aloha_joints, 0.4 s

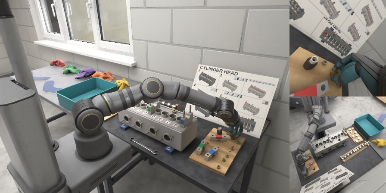R joints 22 74 -43 50 76 42 -55, 579 -376 813, -1 0 -100, 94 -34 -1, 10, tips 13 26 105, 20 48 106, 5 49 106. Torso joints 522. Base. Camera -276 -609 1433, 66 61 -44, 66 -75 -5
[0.385, 1.295, -0.752, 0.869, 1.333, 0.740, -0.960, 0.12, 0.013, 0.026, 0.105, 0.020, 0.048, 0.106, 0.005, 0.049, 0.106, 0.522, 0.000, 0.000, 0.000]

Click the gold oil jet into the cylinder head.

[0.388, 1.294, -0.751, 0.865, 1.331, 0.746, -0.967, 0.00, 0.014, 0.040, 0.101, 0.019, 0.040, 0.103, 0.005, 0.044, 0.103, 0.522, 0.000, 0.000, 0.000]
